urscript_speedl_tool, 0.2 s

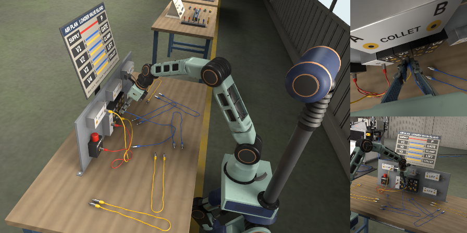R -182 820 1153, -47 88 10, 20 -1 98, 12. Base. Camera 955, 6 59 81, 99 -11 0

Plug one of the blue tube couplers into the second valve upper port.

speedl(in_tool([0.032, -0.001, 0.014, 0.00, 0.00, 0.00]), a=5)
rq_move(255)
set_base([0.000, 0.000, 0.00])
